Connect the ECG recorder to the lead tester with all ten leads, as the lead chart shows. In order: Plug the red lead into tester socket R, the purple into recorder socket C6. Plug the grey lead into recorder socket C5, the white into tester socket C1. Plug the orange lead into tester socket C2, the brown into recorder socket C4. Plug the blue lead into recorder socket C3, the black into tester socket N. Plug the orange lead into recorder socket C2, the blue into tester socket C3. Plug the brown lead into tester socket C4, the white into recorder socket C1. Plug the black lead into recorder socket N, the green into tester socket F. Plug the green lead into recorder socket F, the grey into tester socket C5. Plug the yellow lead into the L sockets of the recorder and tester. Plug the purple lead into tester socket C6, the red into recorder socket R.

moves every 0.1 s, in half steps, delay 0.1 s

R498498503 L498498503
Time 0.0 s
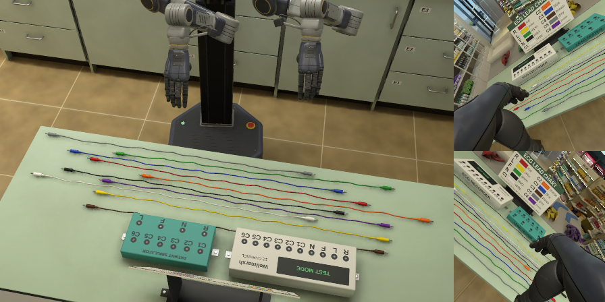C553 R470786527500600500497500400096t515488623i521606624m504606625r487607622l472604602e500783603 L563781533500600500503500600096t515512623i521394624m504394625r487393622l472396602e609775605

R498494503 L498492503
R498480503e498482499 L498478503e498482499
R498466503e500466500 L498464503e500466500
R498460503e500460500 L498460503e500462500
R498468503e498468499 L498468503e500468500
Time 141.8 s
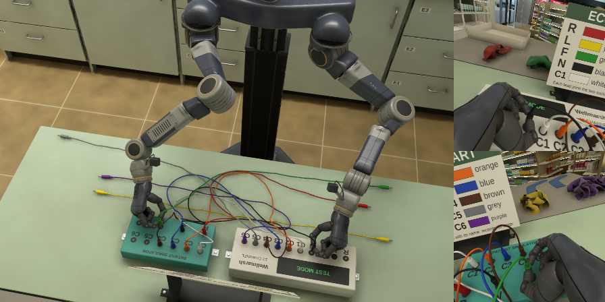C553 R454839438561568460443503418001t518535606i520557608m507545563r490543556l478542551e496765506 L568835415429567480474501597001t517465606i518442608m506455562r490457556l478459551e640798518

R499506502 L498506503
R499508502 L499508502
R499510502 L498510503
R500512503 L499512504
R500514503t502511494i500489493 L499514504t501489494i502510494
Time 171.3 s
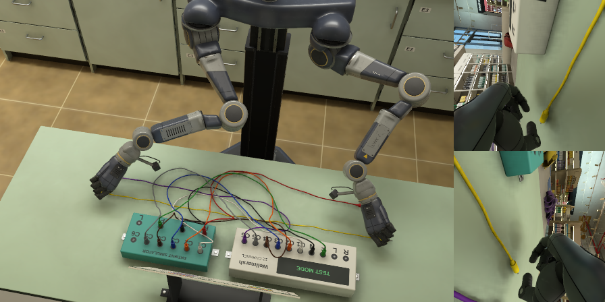C553 R398849476429570510481494402010t517529606i518564607m507544574r490540566l479539560e509805519 L631849434569570483518506598009t518470606i518436608m507456574r490460566l479461560e646769516

R497516500500498500500t500502500i500499500 L499514504t500499500i500502499
R497532500t501508497i501493497m500500498r500500498l500501498 L499528504500498500500t500493498i501506497m500500499r500500499l500499498
R496534502498498499500t500503499i500498499m499500500r500500499l500500499 L498530503t500498499i500502499m500500501r500500501l500500499
R499526502t501508497i501493497m500500498r500501498l500500498 L499524502t501493498i501506498m500500498r500499498l500500498
R499520502t500498501i500500501m500500501r500500501l501500501 L500516503t500501501i500500501m500500501r500500501l500500501
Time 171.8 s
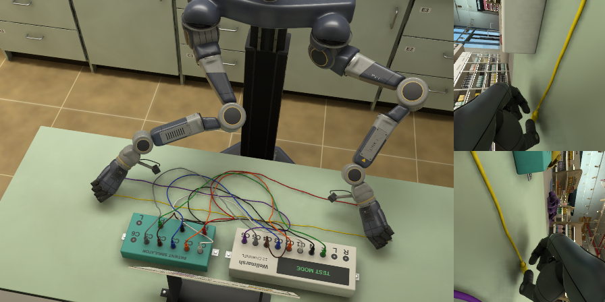C553 R397855476430571509482494402003t518534605i518561606m506544573r490540565l478539559e508810521 L631855434569571484517506598003t518466605i518439606m507457574r490460566l479461559e645773515

R500514503t501503499i501495499m500500499r500500499l501500499 L499512504t500496499i500505499m500500498r500500498l500500499
R499510504t499496502i499503502m500500502r500500501l500500501 Lt499503502i499497502m500500501r500500501l500500501
Ri499503502r500500501l500500501 L499502502t500503502i499497502r500500501
R499504502t500496503i499504503 Lt500504502i499496502
Rt501496503 Lt500504502
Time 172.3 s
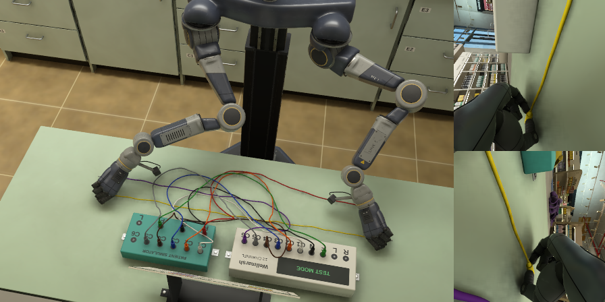C553 R397857476430571508482494402003t517534605i518561607m506543574r490540566l479539559e507812523 L631857434569571484517506598003t517466605i518439608m507457574r490460566l478461559e645776515

hold
Ri500500501 Lt501503502i500500501
Rt501503501i501495500 Lt501497501i501505500
Ri501494500
Rt501504500i501494499 Li501506500
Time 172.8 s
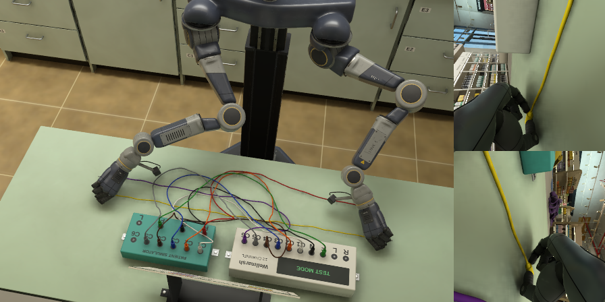C553 R397857475430570508482493402003t517534606i518560609m506544574r490540566l479539560e507811522 L631857434569571484517506598003t517466606i518440608m507457574r490460566l478461559e645776515

Rt501499500i500499499 Lt501501500i500501499
Rt501506496i501492495m500500499r500500498l500500499 Lt501495497i501507496m500500499r500500499l501500499
Rt502513492i503486491m500500497r500500497l500500497 Lt502487492i502513491m500500497r500500497l501500497
Rt503518489i504482488l501500497 Lt503482490i504517489
Rt503517490m500500497r500500497 Lm500500497r500500497l501500497
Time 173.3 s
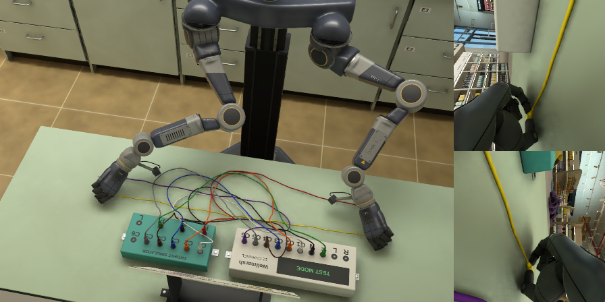C553 R397857475430571508482493402000t517535605i518558608m506544572r490540564l479539558e507812522 L632856434569570483517507598000t517464605i524443607m507456572r490460564l479461557e645776515

R499498502t503518489i504481488m500500497r500500497l501501497 L496504505i498517490m500500497r500500497l501500498
R500490503m500500497 L499488502t504482489m500500497r500500497l500500498
R503474502m500500497r500500497l500500498e507478488 L496470502m500500497r500500497l500500498e500476497
R510456500t502514492i503485491m500500497r500500497l500500498 L489454504t504486491i503514491m500500497r500500497l500500498e500466497
R513446500t502509495i502489494m500500497l500500498 L485444506t503490494i501510494m500500497l500499498e501464498
